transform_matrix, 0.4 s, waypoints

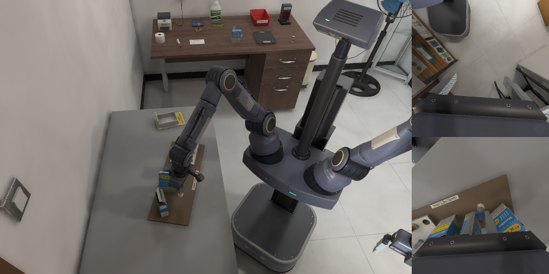R 491 -330 935, 4 -7 -100, 98 21 3, 20. L 377 422 1088, 0 0 -100, 0 100 0, 110. Base. Camera 936 131 1930, -55 -40 -73, -59 81 0
right matrix: -0.206 0.978 0.041 0.491 0.975 0.209 -0.073 -0.330 -0.080 0.025 -0.996 0.935; gripper: 0.020
left matrix: -1.000 0.000 -0.002 0.377 0.000 1.000 -0.001 0.422 0.002 -0.001 -1.000 1.088; gripper: 0.110
base: 0.000 0.000 0.000

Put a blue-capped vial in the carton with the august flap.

right matrix: -0.318 0.942 0.112 0.468 0.944 0.325 -0.058 -0.349 -0.092 0.087 -0.992 1.023; gripper: 0.016
left matrix: -1.000 0.000 -0.001 0.376 0.000 1.000 0.000 0.422 0.001 0.000 -1.000 1.088
